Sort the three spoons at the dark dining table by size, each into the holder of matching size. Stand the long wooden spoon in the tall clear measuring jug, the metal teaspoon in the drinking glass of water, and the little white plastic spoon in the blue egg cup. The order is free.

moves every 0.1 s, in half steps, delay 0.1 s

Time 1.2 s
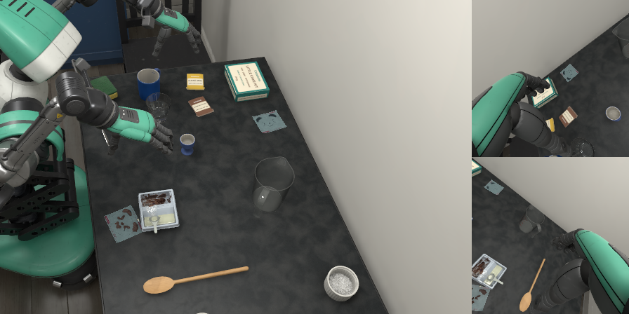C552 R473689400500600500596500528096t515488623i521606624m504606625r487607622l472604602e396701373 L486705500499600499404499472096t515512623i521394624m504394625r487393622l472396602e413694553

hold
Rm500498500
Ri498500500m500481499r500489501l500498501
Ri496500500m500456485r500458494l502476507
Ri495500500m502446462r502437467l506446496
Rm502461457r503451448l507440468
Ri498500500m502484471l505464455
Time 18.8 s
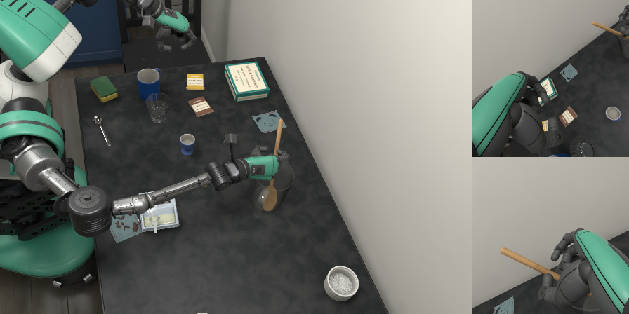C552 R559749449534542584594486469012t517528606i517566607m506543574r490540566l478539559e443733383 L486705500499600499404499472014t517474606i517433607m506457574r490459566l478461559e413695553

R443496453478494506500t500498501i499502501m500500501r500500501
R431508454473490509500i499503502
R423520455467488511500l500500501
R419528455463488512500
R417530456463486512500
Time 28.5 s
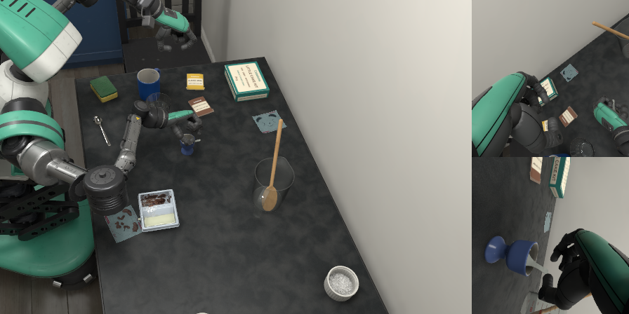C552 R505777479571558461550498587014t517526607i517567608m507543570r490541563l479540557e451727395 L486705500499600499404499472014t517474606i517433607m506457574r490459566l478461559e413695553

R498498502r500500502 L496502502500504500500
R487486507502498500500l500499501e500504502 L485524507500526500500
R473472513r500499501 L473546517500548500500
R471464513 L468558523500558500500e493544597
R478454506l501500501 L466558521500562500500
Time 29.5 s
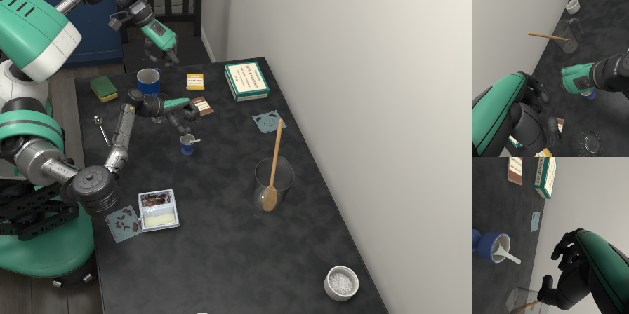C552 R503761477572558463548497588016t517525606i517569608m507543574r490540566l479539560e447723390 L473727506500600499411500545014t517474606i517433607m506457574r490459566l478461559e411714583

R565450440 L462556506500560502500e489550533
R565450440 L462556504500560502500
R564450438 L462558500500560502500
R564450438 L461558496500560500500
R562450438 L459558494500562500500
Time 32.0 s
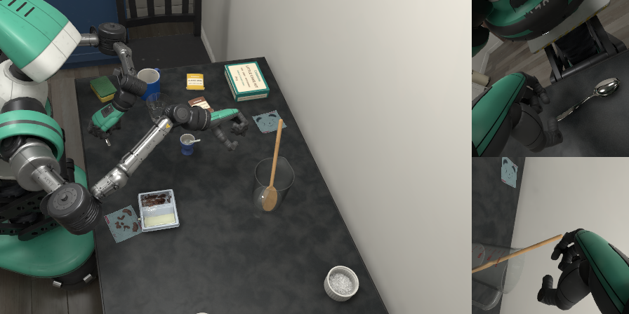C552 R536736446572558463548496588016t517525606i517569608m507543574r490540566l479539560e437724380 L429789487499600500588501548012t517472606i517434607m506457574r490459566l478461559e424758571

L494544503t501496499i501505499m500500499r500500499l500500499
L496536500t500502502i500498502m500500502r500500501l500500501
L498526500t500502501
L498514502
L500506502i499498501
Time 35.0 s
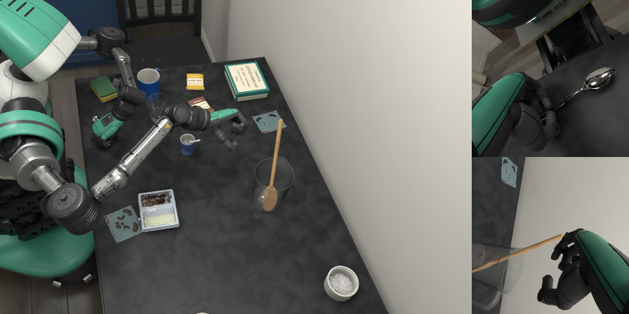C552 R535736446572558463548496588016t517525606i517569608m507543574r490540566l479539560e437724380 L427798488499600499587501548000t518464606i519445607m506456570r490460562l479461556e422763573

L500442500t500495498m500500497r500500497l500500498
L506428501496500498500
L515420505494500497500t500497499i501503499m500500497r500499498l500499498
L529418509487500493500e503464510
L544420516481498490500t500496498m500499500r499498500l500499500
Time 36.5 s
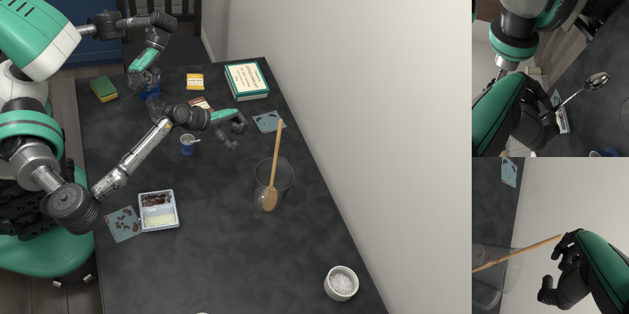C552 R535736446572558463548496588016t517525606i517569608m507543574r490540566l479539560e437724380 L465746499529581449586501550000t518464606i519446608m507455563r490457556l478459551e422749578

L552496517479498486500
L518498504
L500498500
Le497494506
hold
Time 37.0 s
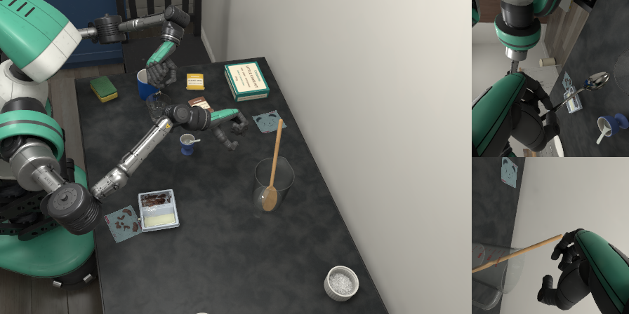C552 R536736446572558463548496588016t517525606i517569608m507543574r490540566l479539560e437724380 L477744502537568437586500551000t518464606i519446608m507455563r490457556l478459551e422752577

hold
hold
hold
L498498498
hold
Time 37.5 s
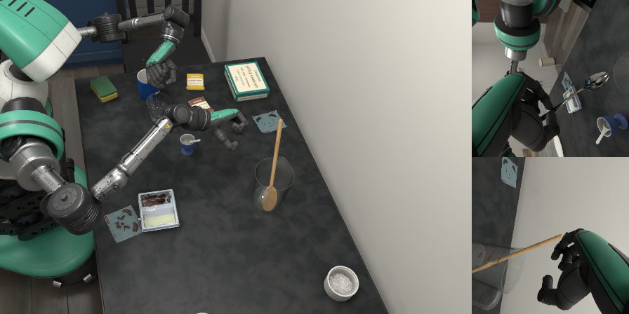C552 R536736446572558463548496588016t517525606i517569608m507543574r490540566l479539560e437724380 L477745502537569437586500552000t518464606i519446608m507455563r490457556l478459551e421751578

L500498498
Li501506496m500499499l500499500
hold
hold
L502520516
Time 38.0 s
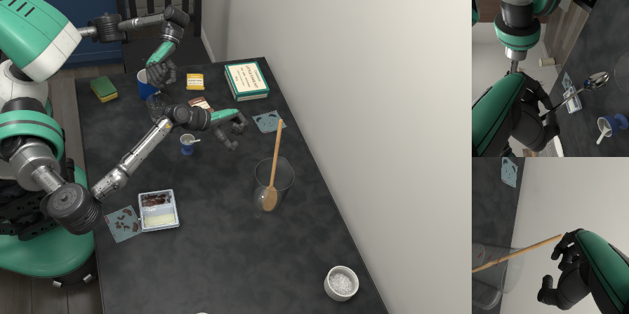C552 R536736446572558463548496588016t517525606i517569608m507543574r490540566l479539560e437724380 L477744502537569437586500551000t518464606i519446608m507455563r490457556l478458551e422751577

L505544532
L505556530500500502500
L502556520502500504500
L499560508504500504500
L496560504504500504500e487522509
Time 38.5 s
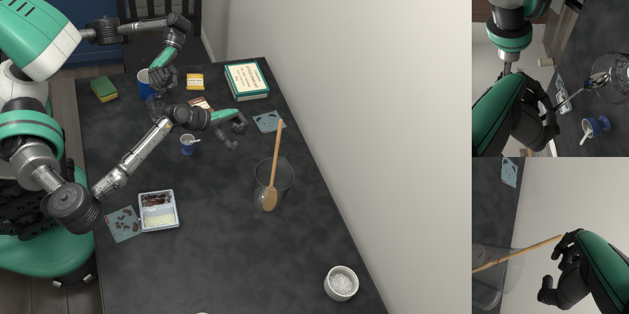C552 R536736446572558463548496588016t517525606i517569608m507543574r490540566l479539560e437724380 L478755507537569438586501552000t518464606i519446608m507454563r490457556l478458551e419757580

L496558504504500504500e489518509
L494554505504500504500
L496546502502500504500
L496536502
L498520502
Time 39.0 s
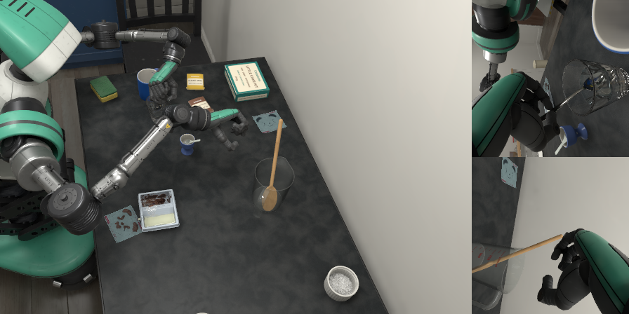C552 R536736446572558463548496588016t517525606i517569608m507543574r490540566l479539560e437724380 L477771508534572440586502552000t518464606i519446608m507454563r490457556l478458551e416763582

L498506500502500500500
hold
hold
Lt499496498
L500498500502498498500t500498499i501502498
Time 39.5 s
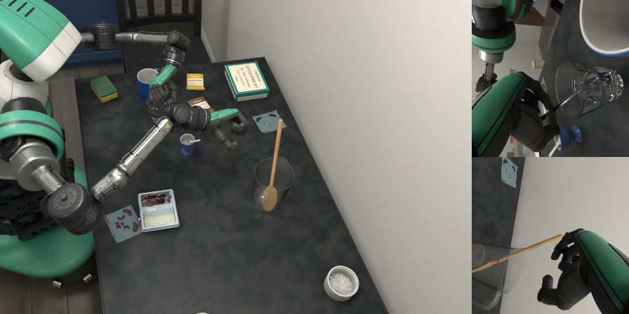C552 R536736446572558463548496588016t517525606i517569608m507543574r490540566l479539560e437724380 L477773508534573441586502552000t518464606i519446608m507454563r490457556l478458551e415764582

Lt500501500i500499500
hold
Lt500502500i499498500
Lt500504500i499495500m500501502r500501501l500501501
Lt500507500i499492500m500502506r500502504l501502504
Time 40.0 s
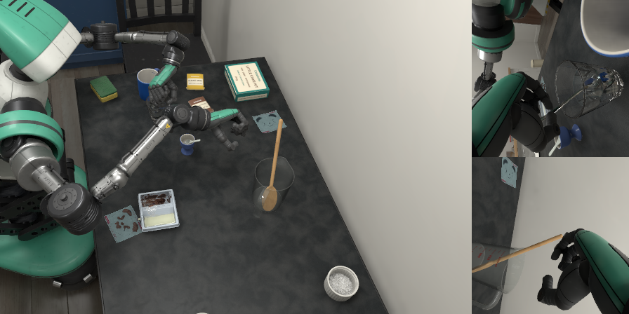C552 R536736446572558463548496588016t517525606i517569608m507543574r490540566l479539560e437724380 L477773509535573442585501552000t518465606i519445608m507454563r490457556l478458551e415764582

L495490507t500505501m500502507r500501503l501501503
L489478515498500500500t499508501i499491500m500501507r500501507l501501505
L484464522498502500500t498511502i498488500m500500505
L484456522t498514503i498485502m500500504l500501504
L483446512t498510501r500500502e501476510
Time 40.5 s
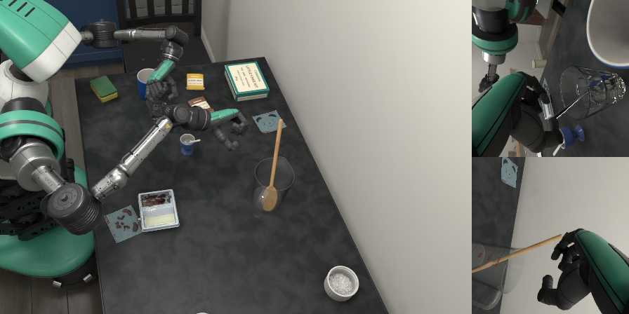C552 R536736446572558463548496588016t517525606i517569608m507543574r490540566l479539560e437724380 L475768512535573441585501552021t517479608i517428608m507457572r490460564l478460557e414762585

L482440496500500502500t499505500e507472505
L484436477r500500501l501500501e514470495
L484434457e521470484
L483432443
L484434439
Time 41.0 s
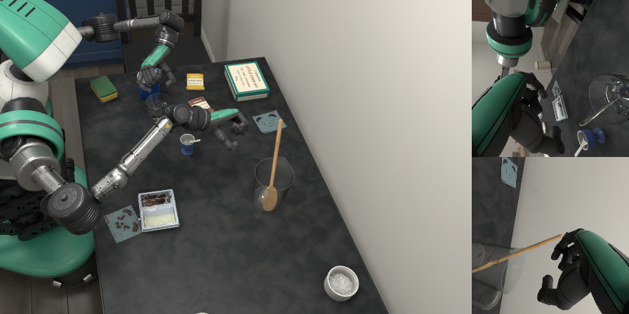C552 R536736446572558463548496588016t517525606i517569608m507543574r490540566l479539560e437724380 L471753508534573441585502552032t515486609i516421610m507457574r490460566l479461559e416756584

L488452453
L494478478
hold
hold
hold
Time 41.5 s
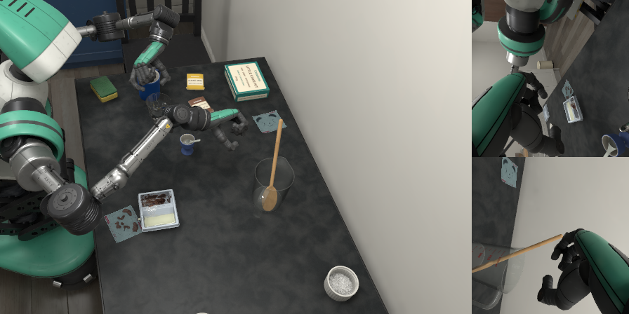C552 R536736446572558463548496588016t517525606i517569608m507543574r490540566l479539560e437724380 L468743499534573441585502552032t515486609i516421610m507457574r490460566l479461560e421751579

hold
hold
hold
hold
hold
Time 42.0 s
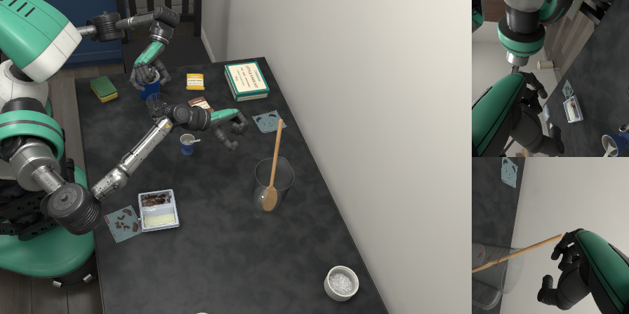C552 R536736446572558463548496588016t517525606i517569608m507543574r490540566l479539560e437724380 L468743499534573441586502552032t515486609i516421610m507457574r490460566l479461560e421751579

hold
hold
hold
hold
hold
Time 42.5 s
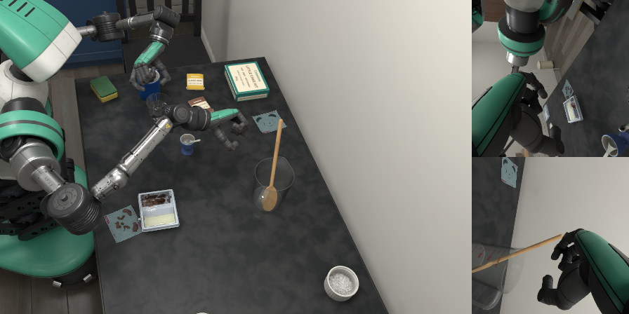C552 R536736446572558463548496588016t517525606i517569608m507543574r490540566l479539560e437724380 L468743499534573441586502552032t515486609i516421610m507457574r490460566l479461560e421751579

hold
hold
hold
hold
hold
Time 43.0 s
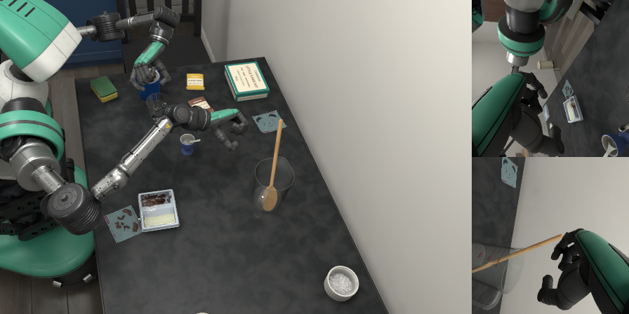C552 R536736446572558463548496588016t517525606i517569608m507543574r490540566l479539560e437724380 L468743499534573441586502552032t515486609i516421610m507457574r490460566l479461560e421751579

done
